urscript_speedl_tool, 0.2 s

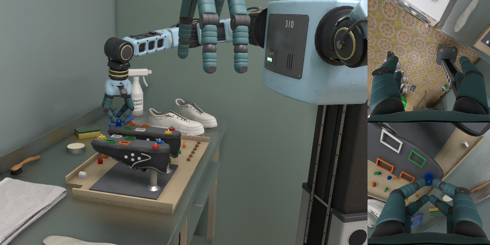R -204 332 1166, -6 99 16, -93 0 -37, 9, tips 19 -12 131, 19 13 130, -19 7 129, -19 -7 129. L 34 52 485, 0 100 0, -23 0 97, 112, tips 19 66 131, 19 -66 131, -19 -66 131, -19 66 131. Base. Camera 1413, 1 28 96, 100 -3 0

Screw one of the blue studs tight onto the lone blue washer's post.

speedl(in_tool([0.006, -0.028, -0.005, 0.29, 0.01, 1.72]), a=5) # right
rq_move(255) # right
set_thumb([0.000, 0.000, 0.000]) # right
set_index([0.000, 0.000, 0.000]) # right
set_middle([0.000, 0.000, 0.000]) # right
set_ring([0.000, 0.000, 0.000]) # right
speedl(in_tool([0.000, 0.000, 0.000, 0.00, 0.00, 0.00]), a=5) # left
rq_move(0) # left
set_thumb([0.000, 0.000, 0.000]) # left
set_index([0.000, 0.000, 0.000]) # left
set_middle([0.000, 0.000, 0.000]) # left
set_ring([0.000, 0.000, 0.000]) # left
set_base([0.000, 0.000, 0.00])
